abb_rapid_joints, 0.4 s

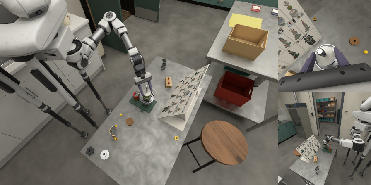R joints -60 105 97 129 86 38 -5, 672 -146 183, 27 -55 -79, -90 -44 1, 57. Torso joints 678. Base. Camera 646 -635 928, -3 54 -84, 100 -2 -5
MoveAbsJ [-60.2,104.7,97.1,129.1,85.5,37.5,-4.9], vmax, fine, tool0;
g_MoveTo 56.8;
Set_torso [678.3];
Set_base [0.0,0.0,0.0];

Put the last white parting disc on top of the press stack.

MoveAbsJ [-59.5,104.1,99.3,129.0,88.5,36.3,-6.7], vmax, fine, tool0;
g_MoveTo 66.8;
Set_base [0.1,0.2,0.0];
